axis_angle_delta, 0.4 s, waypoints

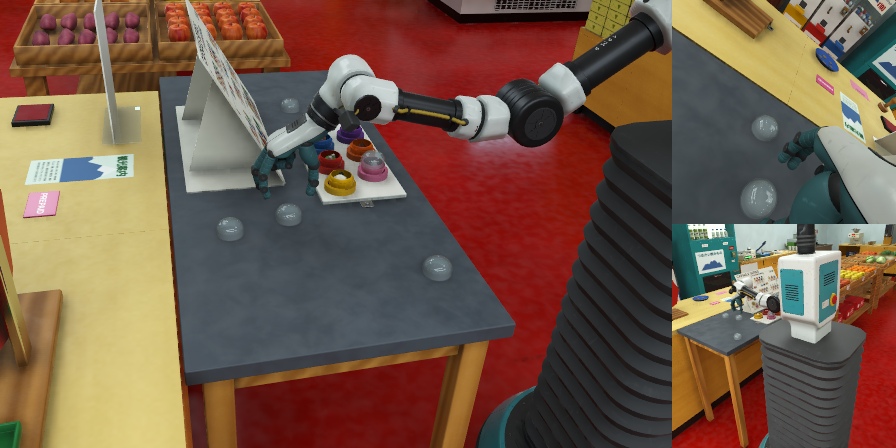R 695 -239 883, 0 0 -100, 99 -12 0, 62, tips 15 8 124, 23 85 125, 6 85 126, -10 40 66, -21 39 59. Base. Camera 892 741 1463, -24 -80 -55, -97 25 5

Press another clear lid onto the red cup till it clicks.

position: -0.1 0.0 -3.9; rotation: -0.57 0.45 0.69 0.8; gripper: 6.2; thumb: 0.0 0.0 0.0; index: 0.0 0.1 0.0; middle: 0.0 0.0 0.0; ring: 0.0 0.0 -0.1; little: 0.0 0.0 0.0
base: 0.0 0.0 0.0
